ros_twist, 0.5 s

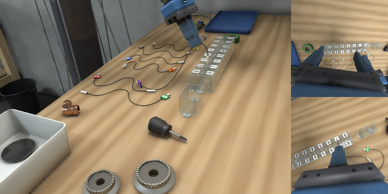R 517 35 117, 49 6 -87, 14 -99 1, 1. L 540 210 215, 12 -8 -99, 17 -98 10, 94. Base. Camera 949 -501 369, -67 53 -52, 66 74 -10

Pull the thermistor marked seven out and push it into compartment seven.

right_twist: {linear: {x: -0.006, y: -0.002, z: -0.013}, angular: {x: 0.00, y: 0.00, z: 0.00}}
right_gripper: {position: 0.000}
left_twist: {linear: {x: 0.000, y: 0.000, z: 0.000}, angular: {x: 0.00, y: 0.00, z: 0.00}}
left_gripper: {position: 0.094}
cmd_vel: {linear: {x: 0.000, y: 0.000}, angular: {z: 0.000}}
